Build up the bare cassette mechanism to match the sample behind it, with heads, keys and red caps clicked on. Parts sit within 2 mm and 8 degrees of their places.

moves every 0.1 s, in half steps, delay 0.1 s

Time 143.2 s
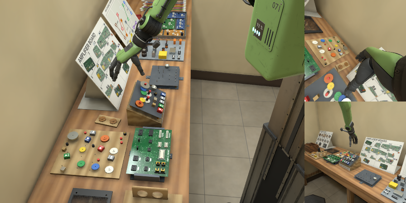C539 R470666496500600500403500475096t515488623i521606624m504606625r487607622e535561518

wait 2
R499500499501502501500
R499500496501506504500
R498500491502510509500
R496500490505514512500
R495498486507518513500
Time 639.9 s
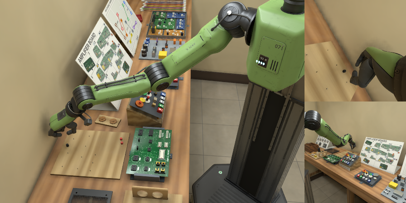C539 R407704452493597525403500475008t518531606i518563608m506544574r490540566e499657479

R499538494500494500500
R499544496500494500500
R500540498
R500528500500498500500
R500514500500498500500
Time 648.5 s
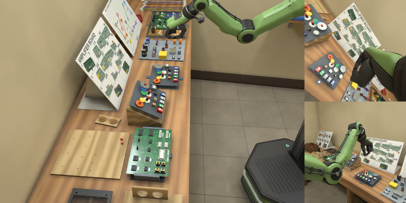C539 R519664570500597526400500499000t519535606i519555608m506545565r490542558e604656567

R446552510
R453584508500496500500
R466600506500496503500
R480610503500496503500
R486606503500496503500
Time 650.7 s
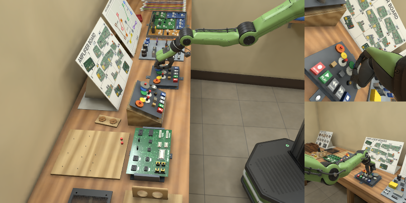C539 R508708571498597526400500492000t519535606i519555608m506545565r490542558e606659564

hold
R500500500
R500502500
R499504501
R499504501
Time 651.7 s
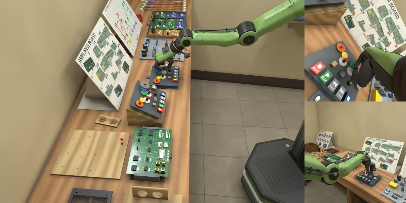C539 R508710572498597526400500491000t518535607i519556608m506545565r490542558e606659564

hold
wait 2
R500502500
R500504500
R501508499
R501512499
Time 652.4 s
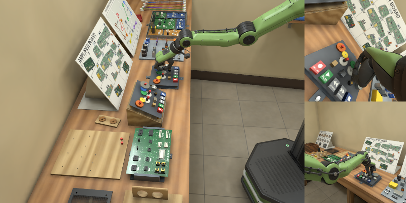C539 R508711572498597526400500491000t518535607i519556608m506545565r490542558e606659563

R500514500
Rt501503498i500497499
R500502500t500501499i500499499
Rt500499500i500501500
Rt500498500i500502500
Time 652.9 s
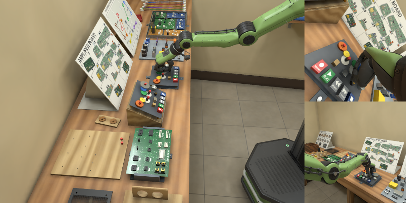C539 R508713571498597526400500491000t518535607i519556608m506545565r490542558e606658563

Rt500496500i500504500
Rt500495501i500504500
Rt499498500i499505500m500499504r500499503
Rm500500506r500499505
Rm500500506r500498506
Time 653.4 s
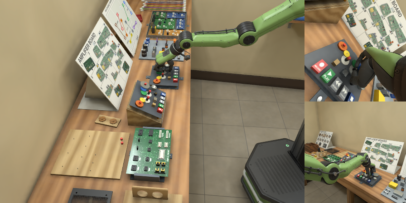C539 R508713572498597526400500491007t518531607i519560608m506545565r490542558e606659563

Rm500499505r500499505
Rm500499503
hold
hold
R499496499
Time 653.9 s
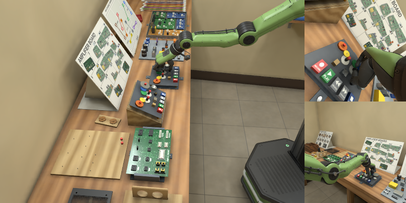C539 R508713572498597526400500491006t517532606i518563608m506543573r490540565e606659563

R499492499
R499486499
R501482499t500499500m500500501
R501470499r500500501
R501458499500502500500
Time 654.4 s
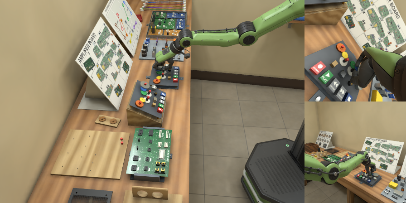C539 R508710571498597526400500491007t517531606i518563608m506543573r490540565e606659563

R500440494
R500428492
R500414489
R501406487
R501402484
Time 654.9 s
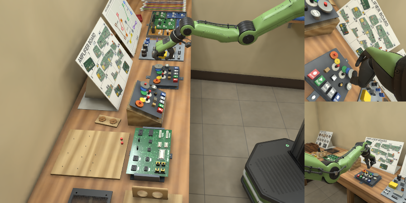C539 R508692569498597526400500492007t517531606i518563608m506543574r490540566e605658564

R500402480500498500500
R501406473500494500500
R502410463501490499500
R503428450501486499500
R503450439500484500500
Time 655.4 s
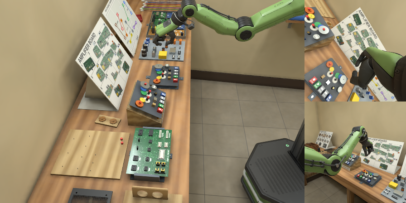C539 R508667561496597526401500486007t517531606i518563608m507543574r490540566e599650560

R503480439500484500500
R503500448500486500500
R502506469
R501504487
hold
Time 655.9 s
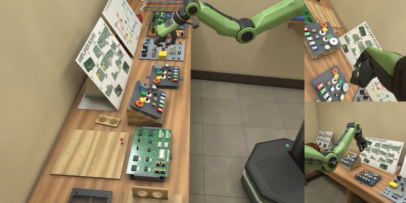C539 R509665551493597525403500476007t517531606i518563608m506543574r490540566e599650555

hold
hold
hold
R499500499
hold
R499500499500500500500
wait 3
B503500502
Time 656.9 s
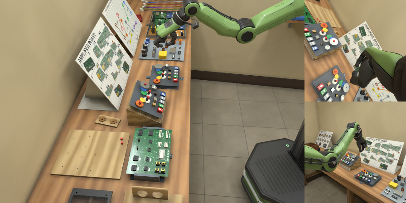C539 R509665551494597525403500476007t517531606i518563608m507543574r490540566e599650554

B513500509
B527500519
B540501531
R491508494 B551502540
R494504494 B560503544
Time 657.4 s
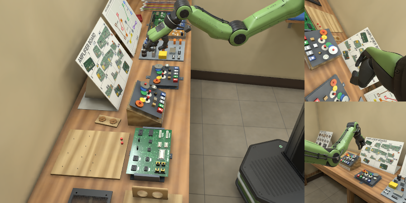C539 R492665533492597524405499469007t517531606i518563608m506543574r490540566e582650544

R499500496501498499500 B565503545
R499500498 B565503545
B563503544
B557502540
B548502533
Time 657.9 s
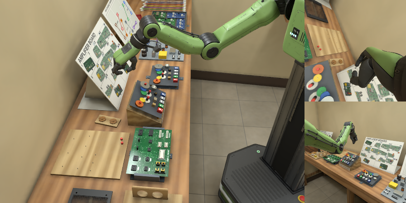C539 R460665492488597523411500454007t517531606i518563608m506543574r490540566e548650517

B536501525
B522501515
R506496506498502501500
hold
hold
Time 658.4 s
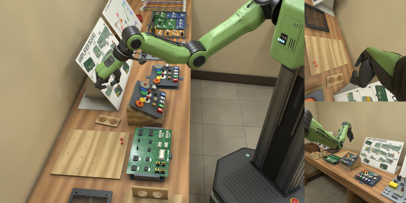C539 R452665478487597522413500450007t517531606i518563608m507543574r490540566e538650507

hold
hold
hold
hold
hold
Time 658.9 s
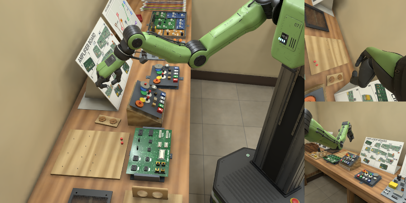C539 R452665479487597522413500450007t517531606i518563608m506543574r490540566e538650507

hold
hold
R506496483500496500500
R513494467500490500500
R520502447500484500500
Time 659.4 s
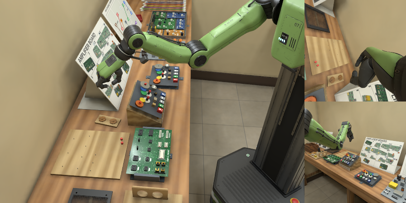C539 R453665476487597522415500448007t517531606i518563608m507543574r490540566e538650506

R524518438500480500500
R524548438500482500500
R519572449500484500500
R515590461500488500500
R511594471500490500500
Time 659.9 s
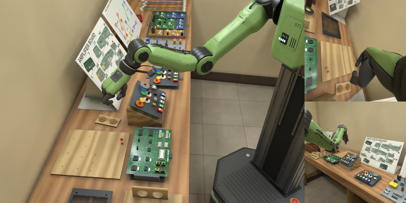C539 R458678462483597520423500436007t517531606i518563608m507543574r490540566e544656500

R510594478500494500500
R508590482500496500500
R505578488500496500500
R502564492
R503548494
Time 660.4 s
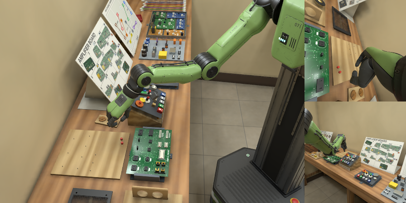C539 R459697458483597519426501433007t517531606i518563608m506543574r490540566e548660499

R502534496
R501518497
hold
hold
R502498499
hold
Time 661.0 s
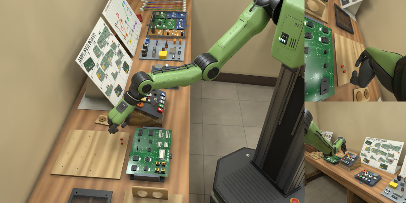C539 R460704458483597519426500432007t517531606i518563608m507543574r490540566e549661499

hold
R499512498
R501526497500498500500
R501538497
R502544499
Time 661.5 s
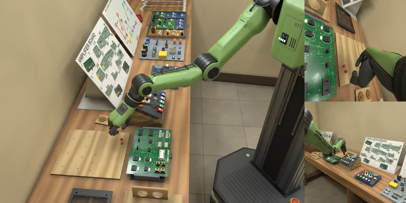C539 R460708457483597519427501432007t517531606i518563608m506543574r490540566e549661499

R500538500
R502528499
R500514500
hold
R500500500
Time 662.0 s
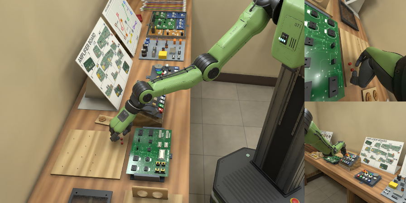C539 R460714457483597519427500432007t517531606i518563608m506543574r490540566e549661499

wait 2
R499506498
R500514496
R500518496
R501514497
R500510500
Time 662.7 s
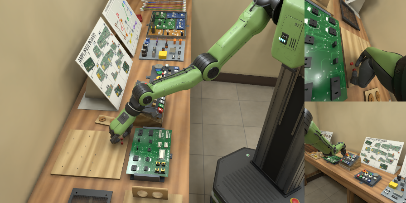C539 R460717457483597519427500432007t517531606i518563608m507543574r490540566e549660498

R500506500
hold
hold
Rt500504500i500496500
Rt500505500i500495500
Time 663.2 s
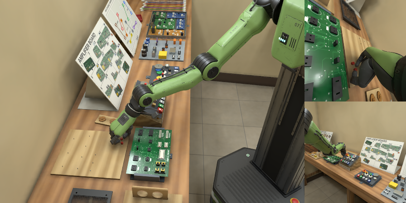C539 R460718457483597519427500432006t517531606i518562608m507543574r490540566e548660498

hold
Ri501495500
Rt500502500i501495500
Rt500497500i500499500
Rt500500498i500498498m500500499r500500499
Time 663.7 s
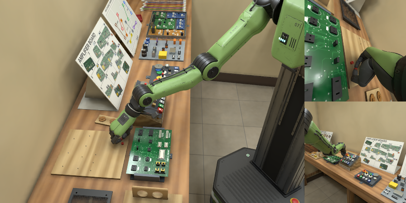C539 R460718456483597519427500432000t517535607i519556608m507543574r490540566e548660498

Rt501502498m500500497r500500497
Rt501504498i501496498
Rt500502500i500498500m500500497r500500497
Rm500500497r500500497
Rm500500497
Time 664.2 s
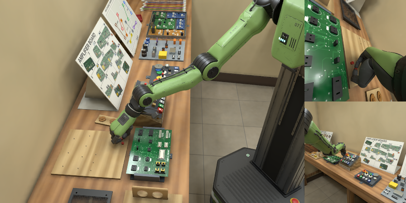C539 R460718457483597519427500432000t517535606i519556608m507543570r490540562e548660498

Rt500502499i500498499r500501498
hold
R500498500
R500494500
R500488500
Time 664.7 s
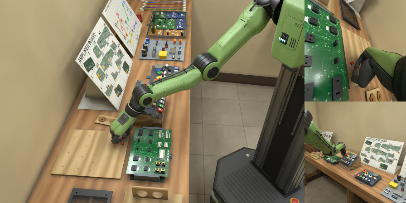C539 R460718457483597519427500432000t517535606i519556608m507543568r490541560e548660498

R500480500
R495470503
R486456508500502500500
R480438517500506500500
R477424527500510500500
